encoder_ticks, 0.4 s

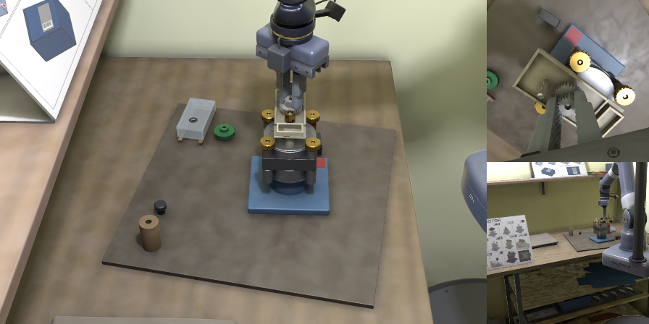R joints 30 28 88 0 64 -63, 433 -217 187, 0 0 -100, -53 84 0, 17. Torso joints 476. Camera 823 742 942, -23 -72 -65, -95 32 -2
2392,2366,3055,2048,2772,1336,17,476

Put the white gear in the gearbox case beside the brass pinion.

2392,2373,3061,2048,2758,1336,0,476
